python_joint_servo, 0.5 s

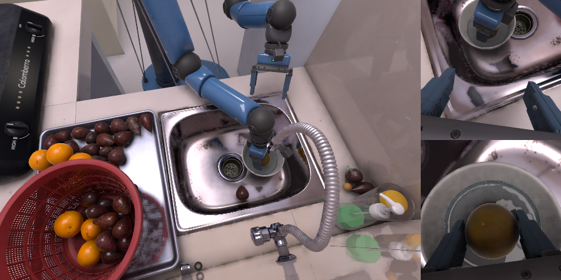R joints 14 21 81 4 -87 163, 612 -330 613, 28 1 -96, 5 -100 0, 66. L joints -38 25 99 11 -92 143, 516 -180 766, 30 -47 -83, -95 -25 -19, 94. Torso joints 452. Camera 577 -665 1332, -21 37 -91, 84 54 3
right.servo_j([0.244, 0.374, 1.422, 0.077, -1.526, 2.852])
right.gripper.move(0.066)
left.servo_j([-0.665, 0.439, 1.729, 0.190, -1.605, 2.503])
left.gripper.move(0.094)
torso.move(0.452)

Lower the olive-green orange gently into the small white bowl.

right.servo_j([0.247, 0.373, 1.417, 0.082, -1.527, 2.850])
right.gripper.move(0.081)
